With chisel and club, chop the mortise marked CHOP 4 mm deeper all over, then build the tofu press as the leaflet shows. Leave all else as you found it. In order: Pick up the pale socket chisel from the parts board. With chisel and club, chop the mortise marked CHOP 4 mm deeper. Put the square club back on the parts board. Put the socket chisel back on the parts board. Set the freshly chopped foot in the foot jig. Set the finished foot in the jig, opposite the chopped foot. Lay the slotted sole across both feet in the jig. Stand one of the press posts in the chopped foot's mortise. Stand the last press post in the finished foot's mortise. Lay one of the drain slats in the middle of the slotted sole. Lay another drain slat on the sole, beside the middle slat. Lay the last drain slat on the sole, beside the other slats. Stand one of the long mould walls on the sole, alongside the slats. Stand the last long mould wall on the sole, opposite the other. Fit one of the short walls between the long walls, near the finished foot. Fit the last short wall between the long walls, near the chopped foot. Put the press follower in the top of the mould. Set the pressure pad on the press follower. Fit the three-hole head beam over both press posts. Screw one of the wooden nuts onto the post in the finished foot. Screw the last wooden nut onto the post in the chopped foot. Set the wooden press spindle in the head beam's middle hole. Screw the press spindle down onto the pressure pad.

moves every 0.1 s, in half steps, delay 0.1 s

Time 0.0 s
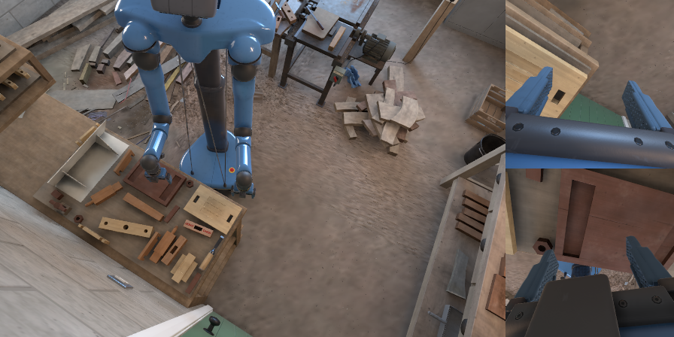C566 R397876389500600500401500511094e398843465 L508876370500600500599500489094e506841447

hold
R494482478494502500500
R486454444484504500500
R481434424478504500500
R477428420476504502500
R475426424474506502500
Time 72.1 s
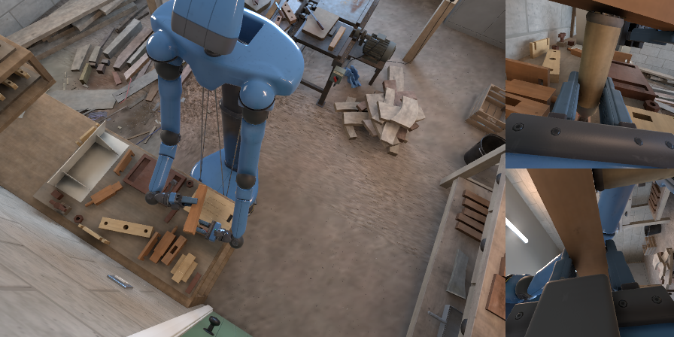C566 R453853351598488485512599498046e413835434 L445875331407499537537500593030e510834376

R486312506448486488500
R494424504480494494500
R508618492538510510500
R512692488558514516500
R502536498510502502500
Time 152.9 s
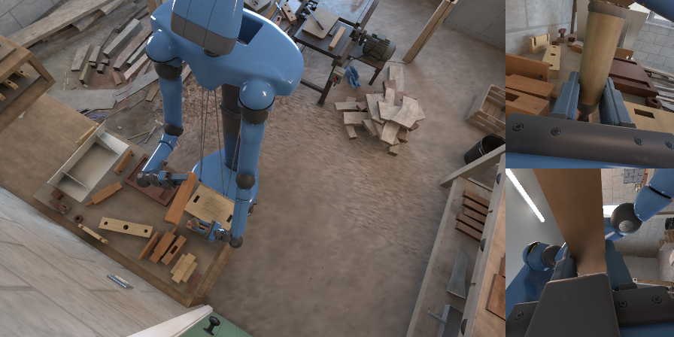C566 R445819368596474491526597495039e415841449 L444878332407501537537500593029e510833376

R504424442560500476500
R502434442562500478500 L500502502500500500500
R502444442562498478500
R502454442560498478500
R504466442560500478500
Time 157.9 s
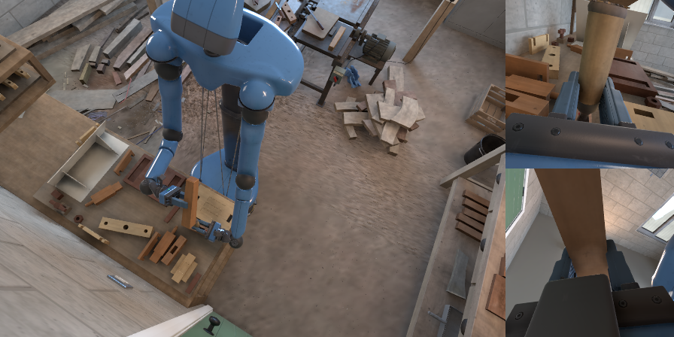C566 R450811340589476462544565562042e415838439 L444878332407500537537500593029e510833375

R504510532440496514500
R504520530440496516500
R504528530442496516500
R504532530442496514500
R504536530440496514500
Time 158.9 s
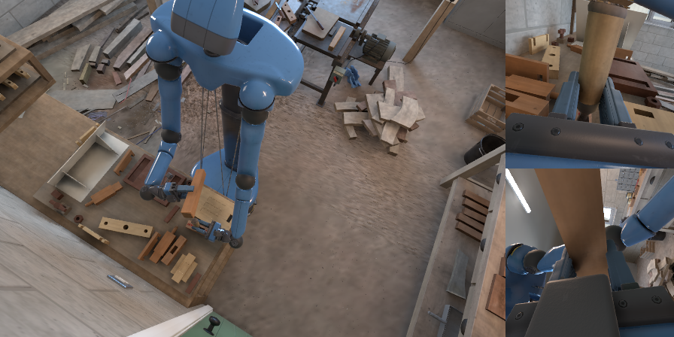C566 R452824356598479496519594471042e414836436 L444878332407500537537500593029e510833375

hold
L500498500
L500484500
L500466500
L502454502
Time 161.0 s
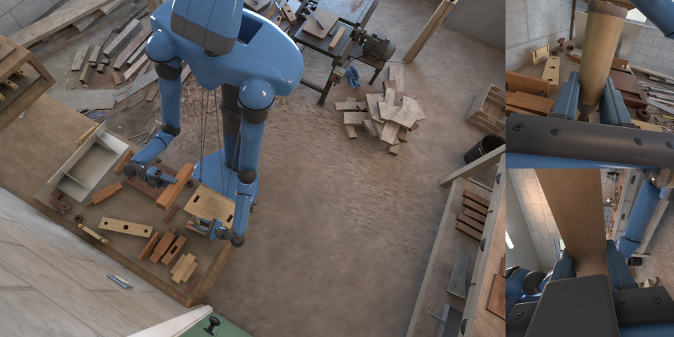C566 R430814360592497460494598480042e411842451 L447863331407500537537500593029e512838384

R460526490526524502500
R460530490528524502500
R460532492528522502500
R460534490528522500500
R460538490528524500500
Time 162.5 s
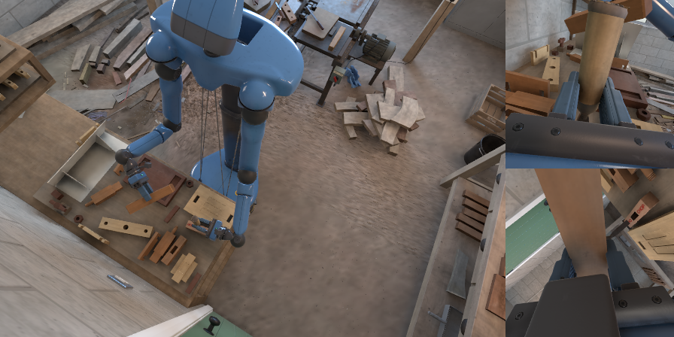C566 R396846354551544426510582556042e412843459 L447863331407500537537500593029e512838384

R454546510524526498500
R454546512524526498500
R454548512524526498500
R454548512526526498500
R456548514526526498500
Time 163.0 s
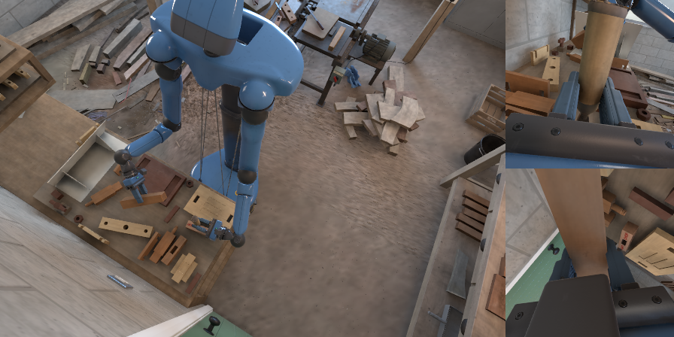C566 R382861357532563429530564571042e411843459 L447863331407500537537500593029e512838384

R458550516526526500500
R458552516526526500500
R462552512528524500500
R468554510530520502500
R476556508532516502500
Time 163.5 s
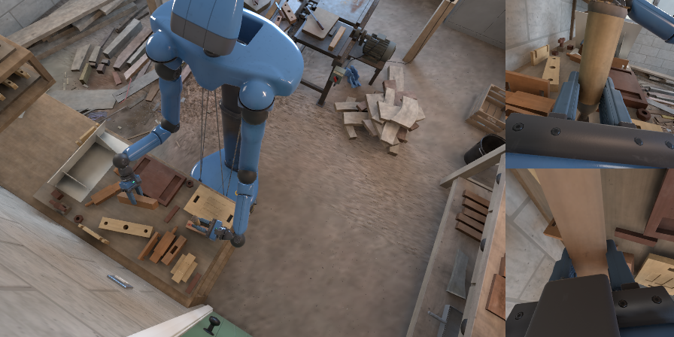C566 R370876360517580443548544576042e408842455 L447863331407500537537500593029e512838384

R484556504534512502500
R494552500536508504500
R500548498536504506500
R508542496536500506500
R514534494534498506500
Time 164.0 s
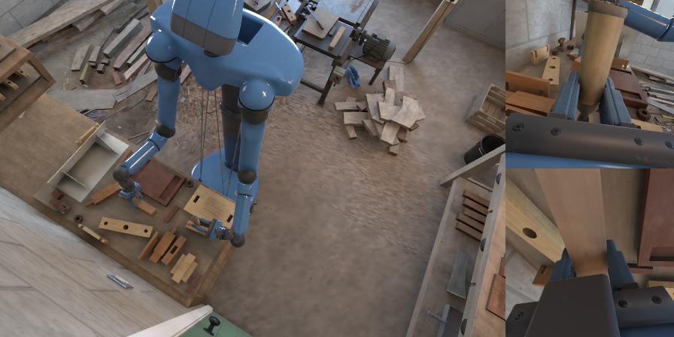C566 R367892360510595471553519582042e404838443 L447863331407500537537500593029e512838384

R518526496534496508500
R518520498532496508500
R512508500520496504500
R504500502
R500496502500500500500
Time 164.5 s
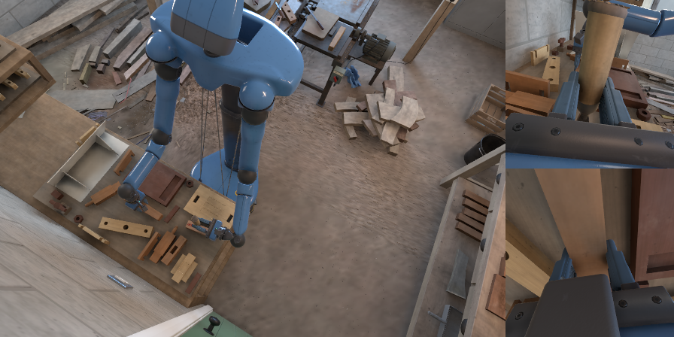C566 R371898359505600497550500587042e403833433 L447863331407500537537500593029e512838384

hold
R500498502
R498514504
R496528504
R498526502
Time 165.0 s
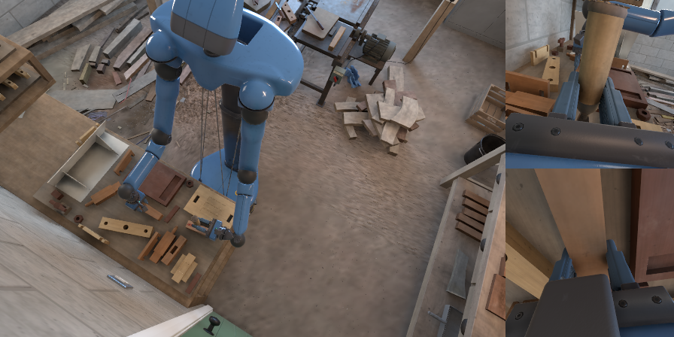C566 R370901360505600497550500586042e403832432 L447863331407500537537500593029e512838384

R500520500500500500516
R500510502
hold
hold
hold
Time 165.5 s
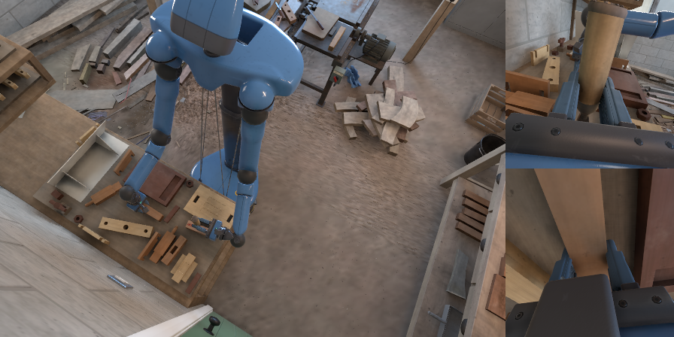C566 R370905360505600497550500586044e402832432 L447863331407500537537500593029e512838384

hold
R502498500
R500488500
R500476500
R500460502500500502500
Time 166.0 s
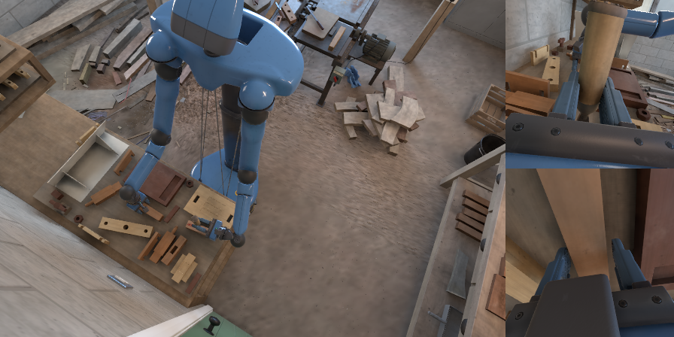C566 R370904360505600497550500586058e402832432 L447863331407500537537500593029e512838384

R502452502
R500468502
hold
hold
R500500500
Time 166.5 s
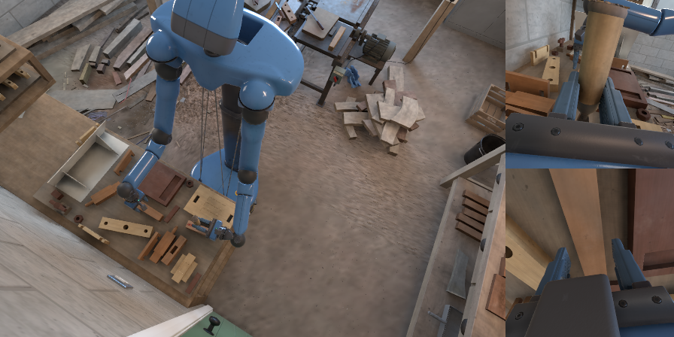C566 R370896360504600497550501586058e403833433 L447863331407500537537500593029e512838384

R498494496 L502500498500500498500
R488464478494500504500 L510500482502500486500
R478432458486500508500 L518502464504500472500
R474416448482500510500 L522506458504498466500
R474414448482500510500 L522510458504496466500
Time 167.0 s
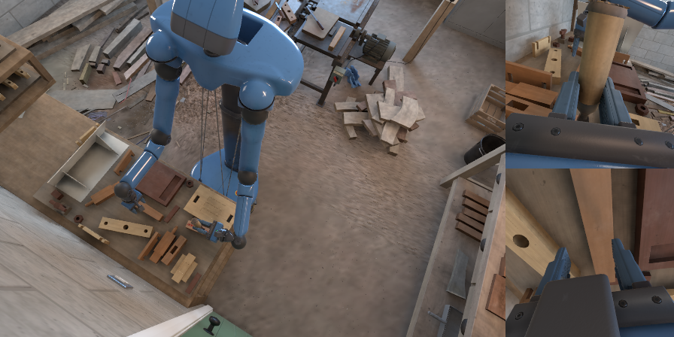C566 R367886354500600490550508586058e402831430 L449863326408513537537493593029e512836380

R476412454482500510500 L518514460506494466500
R476410456482500510500 L514518462506490466500
R476410460482500510500 L510522466506488468500
R478406462482500510500 L510526466506486468500
R480406466482500510500 L510528466506484468500
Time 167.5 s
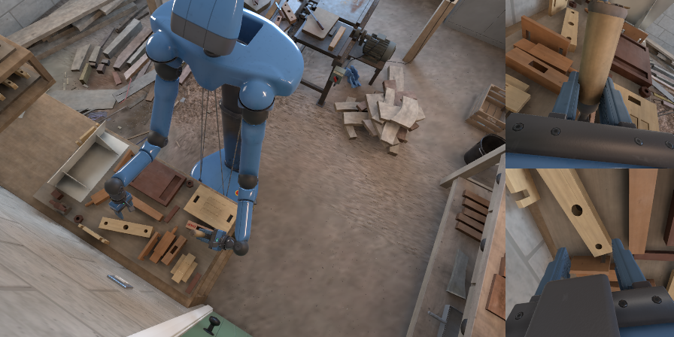C566 R361864342492596475549526583058e400828426 L453868316413536533526479594029e512833376

R482404468482500510500 L510528466506484468500
R484404472482500510500 L512530464504482470500
R486402474482500510500 L512528464504482470500
R488402478482500510500 L514526464502480472500
R490398482480500510500 L516526462500480472500
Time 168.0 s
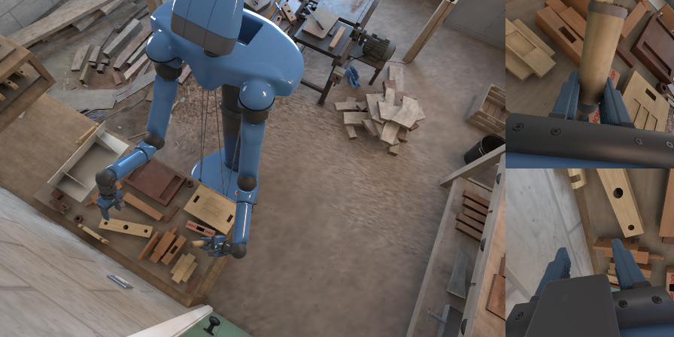C566 R356835333482589457545546577058e397822420 L457877305424562521500468595029e511831372

R490398486480500510500 L518526462500478472500
R492398490482502510500 L518522464500480472500
R494400494482502510500 L512512478500488484500
R496398496480500510500
R498396500480500512500
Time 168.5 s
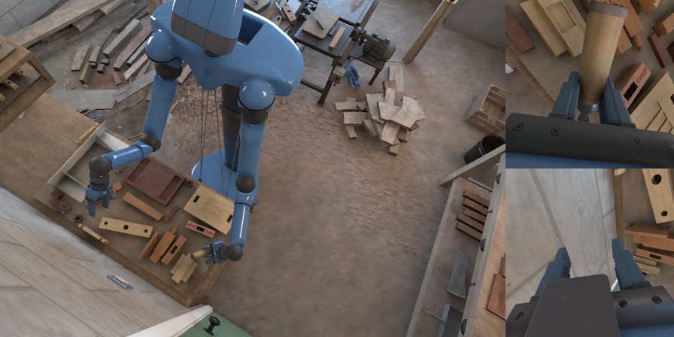C566 R354807329474577442540563566058e394816415 L461883297436576511479470593029e510829369

R500396506480500512500 L500498502500500500500
R502396508480500510500
R502406510482502510500 L500496502
R502442506488502506500
R502480502
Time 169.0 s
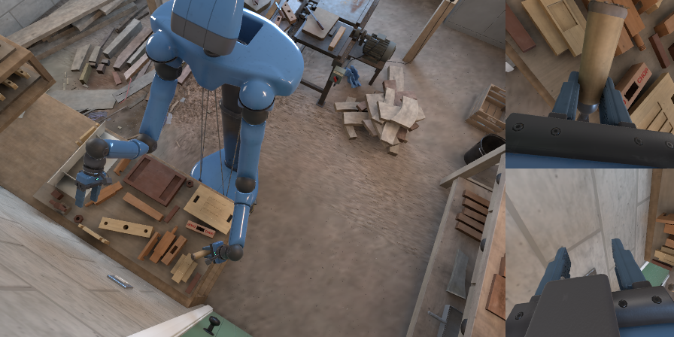C566 R354782331467564430534577554058e392811411 L461883297436576510479470593029e510829370

hold
hold
hold
hold
B501497500
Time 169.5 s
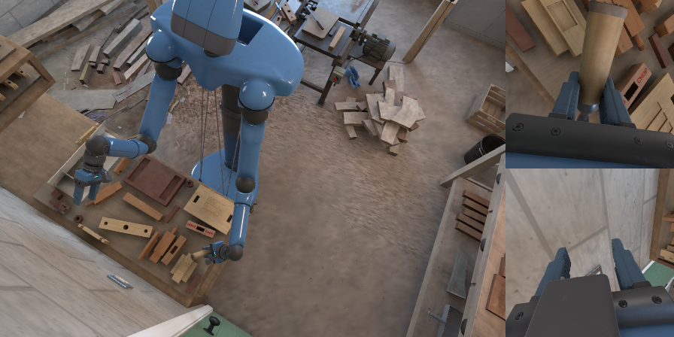C566 R354779331466562429534578553058e392811410 L461883297436576511479470593029e510829370

B505486500
B511471500
B516458501
B518452500
R480506504 B518452500
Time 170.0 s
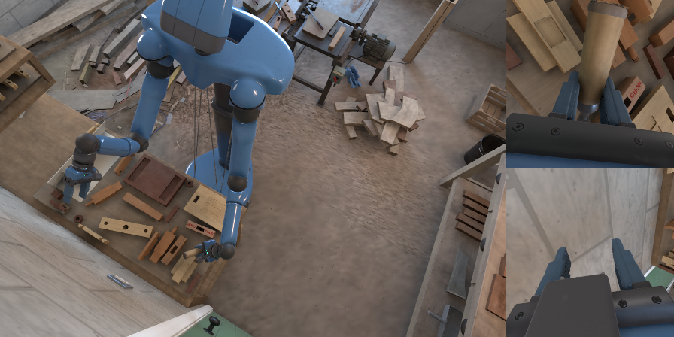C566 R337779334466562429534578553058e375811413 L444883300436576510479469593029e492829373

B516459500
B511471500
B505487500
hold
hold
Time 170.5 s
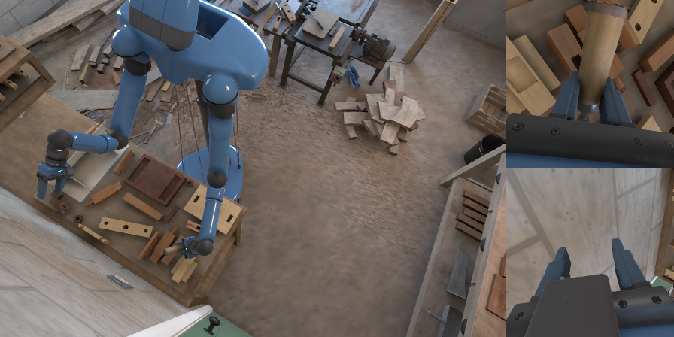C566 R321780336467562429534578553058e361811415 L429883302436577510479470593029e478829375

hold
hold
hold
hold
hold
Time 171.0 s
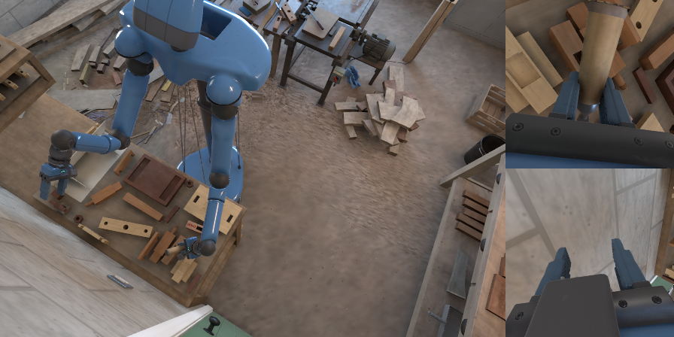C566 R322780336466562429534578553058e361811415 L429883302436576511479470593029e479829375

hold
hold
L516504486500490488500
L526512474498482476500
L530516472498478472500
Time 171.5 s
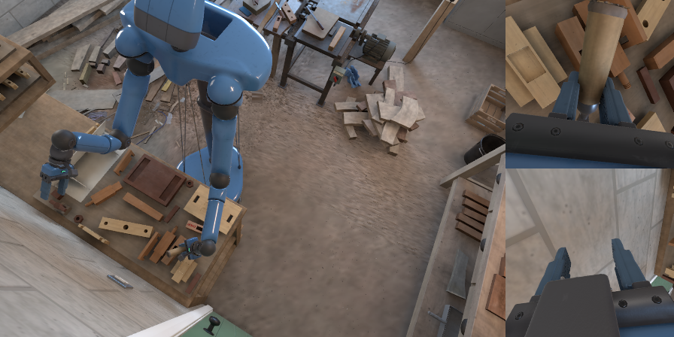C566 R323779336466562429534578553058e361811415 L432884300440580507473471592029e478829375

L534518476500476472500
L542520480502476472500
L546522482504474474500
L548524488504474474500
L550526494504474474500
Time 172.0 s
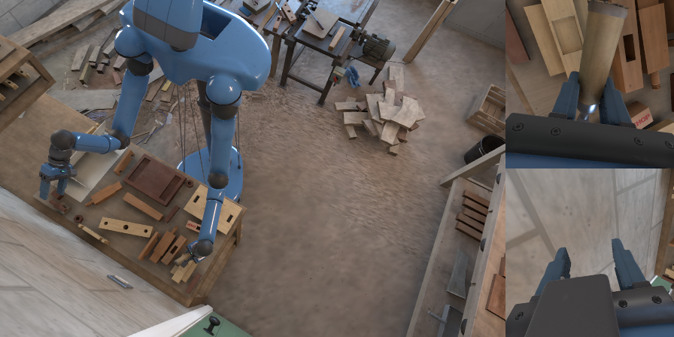C566 R323779336466562429534578553058e361811415 L444891294465594498443481580029e477829374

L550528498504474476500
L550528502506474476500
L554528504506474476500
L556528506506472476500
L556528508504472476500
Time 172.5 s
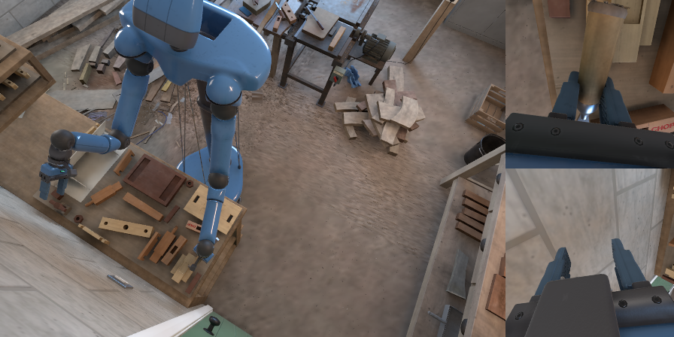C566 R323780336466562429534578553058e361811415 L457898294486599497424491564029e478829374

L552524508504476478500
L532514506502486486500
L510502502
L500498500
hold
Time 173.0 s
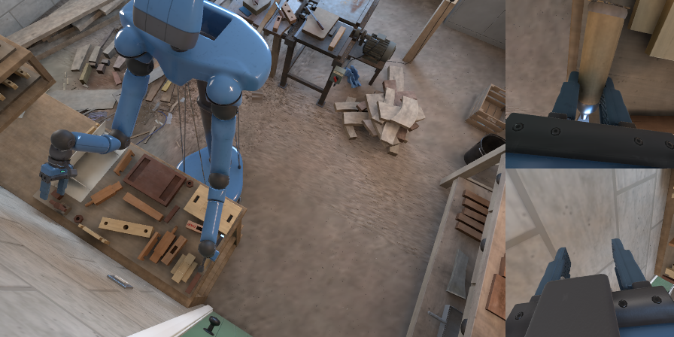C566 R323779336466562429534578553058e361811415 L466903295499600499415500552029e478829374

L500500500
L498514500
L496528502
L496528502
L498520500500500500516
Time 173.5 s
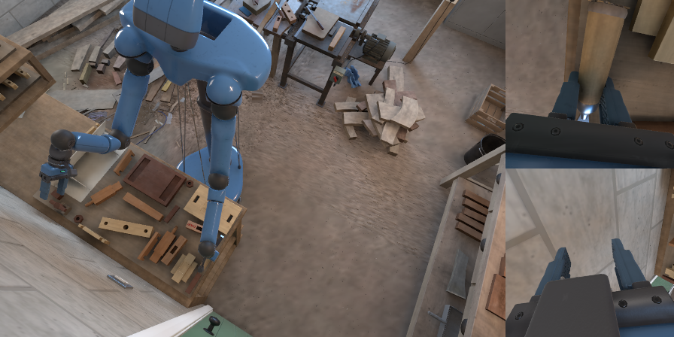C566 R323779336466562429534578553058e361811415 L465908295499600499415500552029e477828372

L500510500
hold
hold
hold
L500500502
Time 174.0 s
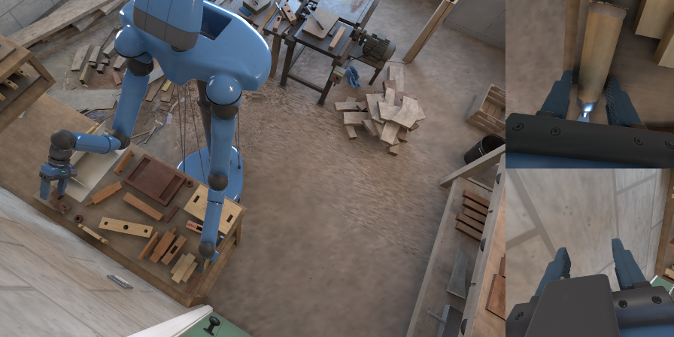C566 R323779336466562429534578553058e361811415 L465909295499600499415500552045e477827372

L500498500
L500486500
L500472500
L500454502
L500444502
